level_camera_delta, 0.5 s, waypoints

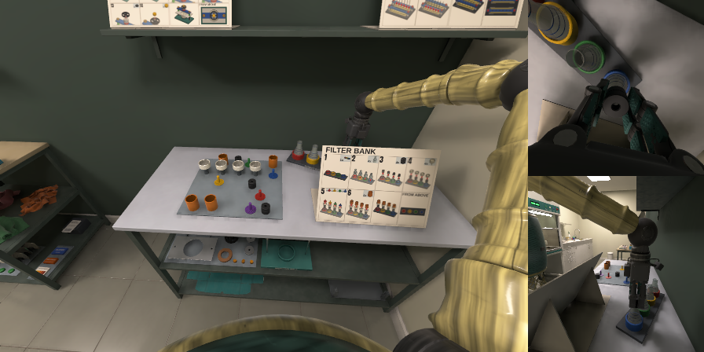R 417 513 796, 0 100 0, 100 0 2, 34. Base. Head -13 40. Camera 645, 0 64 76, 100 0 0

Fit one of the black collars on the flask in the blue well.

R500512500500500500493 B500500500
